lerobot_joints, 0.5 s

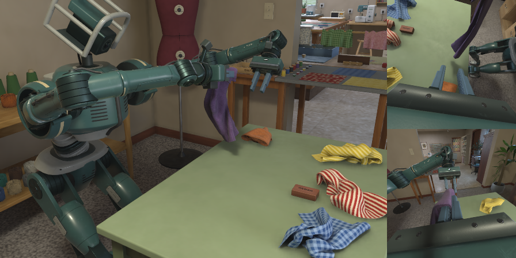R joints 113 17 -98 88 -21 15 -57, 488 174 1104, 17 97 -18, 97 -14 17, 4. L joints 104 54 -81 55 -50 107 -77, 516 345 1023, -4 -67 -74, -100 5 1, 29. Torso joints 245. Base. Camera 1036 -873 1362, -51 78 -35, 84 54 -2
{"right_j1.pos": 113.4, "right_j2.pos": 17.1, "right_j3.pos": -98.5, "right_j4.pos": 88.0, "right_j5.pos": -21.5, "right_j6.pos": 14.7, "right_j7.pos": -57.4, "right_grip.pos": 3, "left_j1.pos": 104.1, "left_j2.pos": 53.8, "left_j3.pos": -81.5, "left_j4.pos": 54.7, "left_j5.pos": -50.3, "left_j6.pos": 107.1, "left_j7.pos": -76.6, "left_grip.pos": 26, "t1.pos": 244.6, "forward.pos": 0.0, "left.pos": 0.0, "turn_left.pos": 0.0}

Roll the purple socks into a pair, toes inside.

{"right_j1.pos": 113.8, "right_j2.pos": 16.4, "right_j3.pos": -100.9, "right_j4.pos": 88.0, "right_j5.pos": -12.8, "right_j6.pos": 13.6, "right_j7.pos": -44.3, "right_grip.pos": 0, "left_j1.pos": 104.1, "left_j2.pos": 53.8, "left_j3.pos": -81.5, "left_j4.pos": 54.7, "left_j5.pos": -50.3, "left_j6.pos": 107.1, "left_j7.pos": -76.6, "left_grip.pos": 26, "t1.pos": 244.6, "forward.pos": 0.0, "left.pos": 0.0, "turn_left.pos": 0.0}
